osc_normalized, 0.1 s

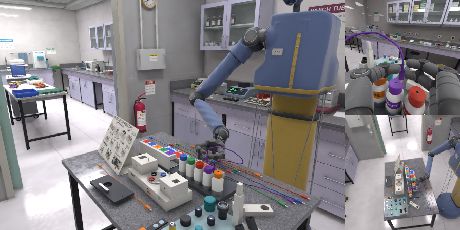R 790 -109 190, 96 29 -5, 29 -96 5, 8, tips 0 -15 157, 15 17 158, -15 13 161. Base. Camera 1671 472 690, -71 -65 -27, -67 74 -1

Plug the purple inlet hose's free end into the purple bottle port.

[0.000, 0.022, -0.011, 0.000, 0.000, 0.000, 1.00, 0.000, 0.000, 0.000, 0.000, 0.000, 0.000, 0.000, 0.000, 0.000, 0.000, 0.000, 0.000]
